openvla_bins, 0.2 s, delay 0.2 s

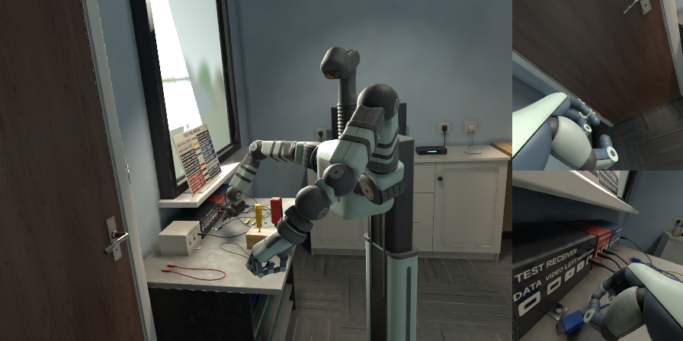R -169 247 1873, -52 74 41, 15 -40 91, 0, tips 14 34 90, 16 44 91, 6 38 53, -8 36 47. L 27 231 832, 6 91 42, 99 -11 10, 10, tips 15 -24 90, 14 -55 91, 5 -37 62, -8 -34 56. Base. Camera 739, -8 -96 -25

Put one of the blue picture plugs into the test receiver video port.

130 129 132 119 86 107 29 128 128 128 128 128 128 127 128 130 128 128 128 128 128 128 128 128 128 29 128 128 128 128 128 128 128 128 128 128 128 128 128 128 128
